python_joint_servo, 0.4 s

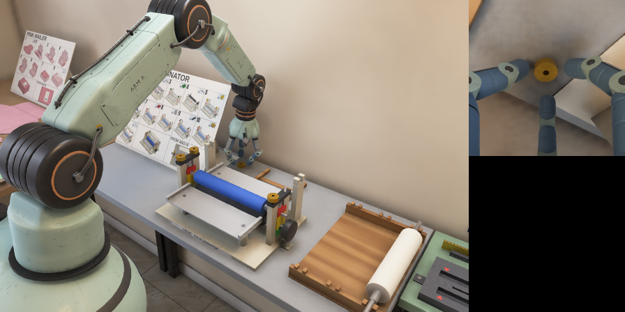R joints -6 49 78 7 45 -99, 582 87 34, 1 10 -100, -18 98 9, 39, tips 0 -27 146, 24 14 147, -24 14 147. Torso joints 279. Base. Camera -254 -571 644, 67 55 -49, 63 -77 0
arm.servo_j([-0.102, 0.857, 1.354, 0.118, 0.781, -1.729])
arm.gripper.move(0.039)
arm.move_thumb(0.000, -0.027, 0.146)
arm.move_index(0.024, 0.014, 0.147)
arm.move_middle(-0.024, 0.014, 0.147)
torso.move(0.279)
base.move(0.000, 0.000, 0.000)

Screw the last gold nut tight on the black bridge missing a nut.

arm.servo_j([-0.104, 0.888, 1.340, 0.113, 0.771, -1.725])
arm.gripper.move(0.040)
arm.move_index(0.025, 0.013, 0.147)
arm.move_middle(-0.024, 0.015, 0.147)
